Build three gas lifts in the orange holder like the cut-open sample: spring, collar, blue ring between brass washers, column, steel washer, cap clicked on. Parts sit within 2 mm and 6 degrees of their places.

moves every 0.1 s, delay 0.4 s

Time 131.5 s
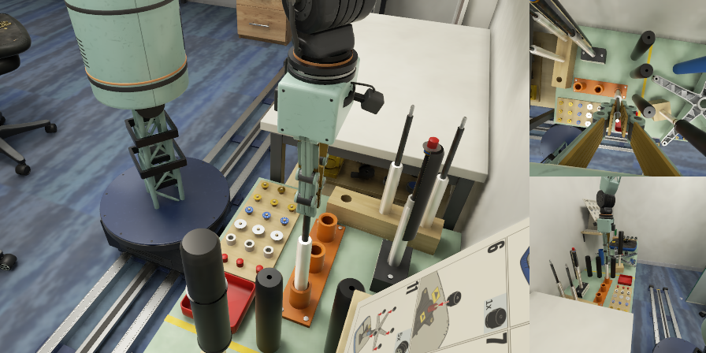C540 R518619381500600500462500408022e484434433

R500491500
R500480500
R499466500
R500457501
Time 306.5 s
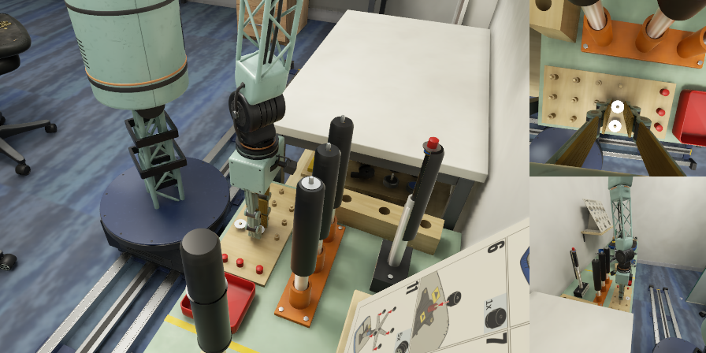C540 R495686429500600500461500408030e502483419

R507448490
R507449489
R507448489
R508448489
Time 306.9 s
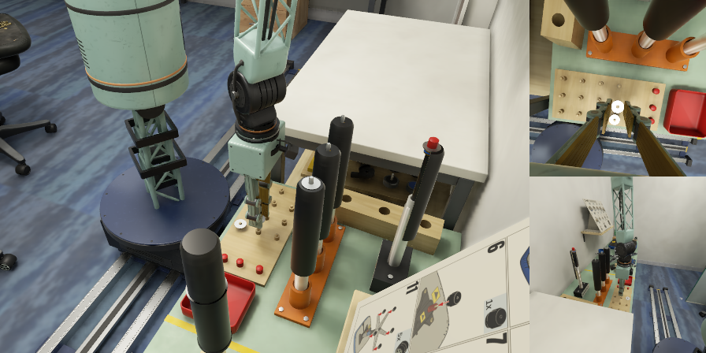C540 R497668428500600499461500408030e499466424

R508448489
R508448488
R508448488
R509449488
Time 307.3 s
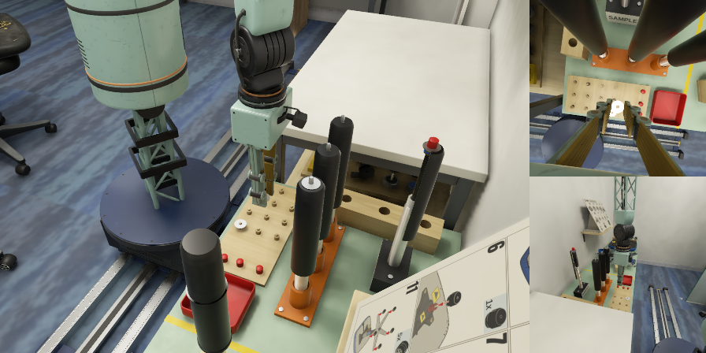C540 R499649424500600500461500408030e493444432

R509449488
R512449487
R517452485
R526458482
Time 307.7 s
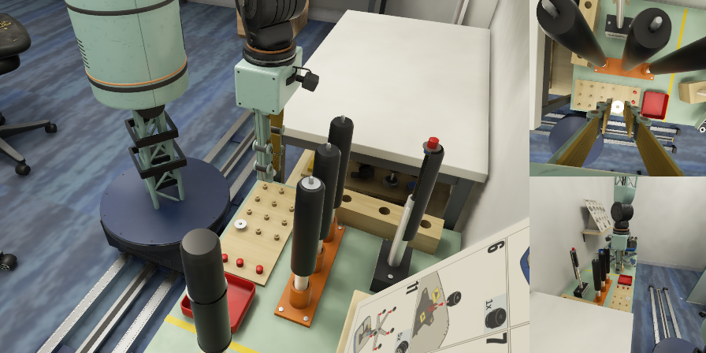C540 R503624418500600500461500408030e486425442

R533467480
R539480479
R540493481
R533501485
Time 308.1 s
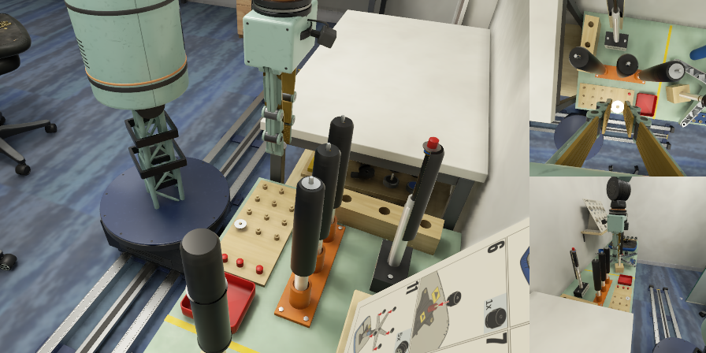C540 R508606413500600500461500408030e481412452

R522502490
R511502495
hold
R501501500
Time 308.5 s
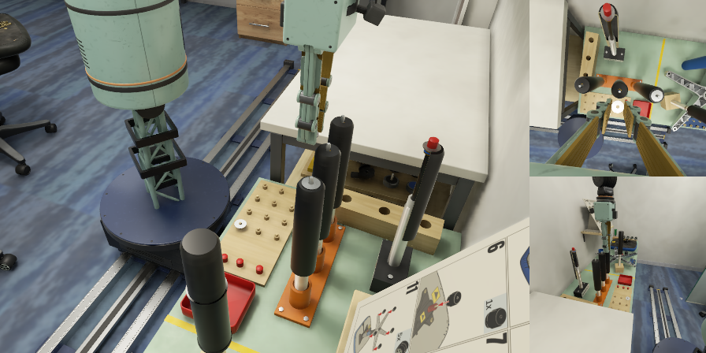C540 R524598405498600501461500408030e486414453

hold
hold
hold
R500504500
